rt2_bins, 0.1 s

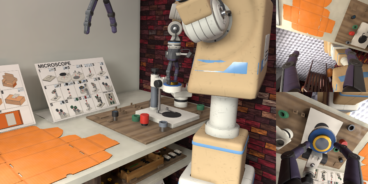R 276 -170 202, 1 1 -100, 0 100 1, 67, tips 0 -42 146, 0 41 147. L 351 291 438, 0 0 -100, 0 -100 0, 126, tips 0 75 146, 0 -74 147. Base. Camera -170 1021 452, 45 -86 -24, -88 -47 1

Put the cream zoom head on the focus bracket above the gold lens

0 128 128 135 128 128 128 118 128 128 128 128 128 128 128 128 128 128 128 128 0 128 128 128 128 128 128 128 128 128
